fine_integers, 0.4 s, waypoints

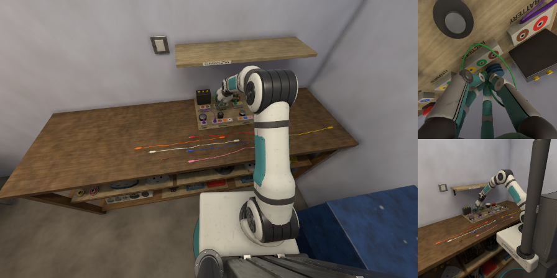R 802 69 92, 58 5 -82, 81 12 58, 7, tips 0 -12 144, 11 -3 151, 7 9 145, -6 8 146, -11 -3 149. Base. Camera 16 185 723, 58 -2 -82, -3 -100 0
80176,6904,9213,17431,19940,6058,650,0,-1217,14438,1091,-270,15135,657,895,14548,-626,840,14624,-1059,-308,14867,0,0,0

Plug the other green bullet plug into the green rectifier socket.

80832,6951,8800,17397,19920,6094,0,0,-512,14017,-1493,513,13517,-242,-403,13546,437,-605,13516,1160,395,13444,21,0,1
